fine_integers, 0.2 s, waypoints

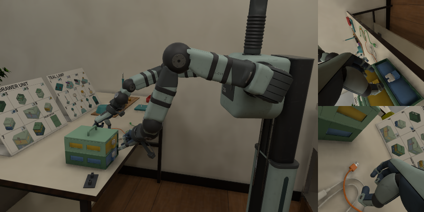R 666 -224 839, 0 0 -100, 99 16 0, 15, tips 14 20 90, 14 59 91, 5 36 63, -8 34 55. L 547 8 879, 77 -15 -62, 20 98 1, 19, tips 12 -18 104, 13 -62 106, 6 -37 62, -9 -34 55. Base. Camera 459 954 1323, -6 -96 -27, -100 5 4
66632,-22436,83864,20285,23941,1,1511,1423,1975,9048,1418,5870,9127,473,3623,6262,-842,3379,5521,54653,801,87911,2327,22266,-947,1904,1219,-1757,10443,1263,-6166,10562,567,-3675,6184,-859,-3400,5518,0,0,0

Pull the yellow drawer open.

66664,-22402,83895,20284,23939,2,1501,1435,1985,9034,1419,5868,9118,474,3627,6276,-844,3379,5531,54730,910,88147,2333,22277,-933,1895,1215,-1768,10443,1263,-6149,10563,567,-3711,6172,-863,-3449,5456,11,-4,2
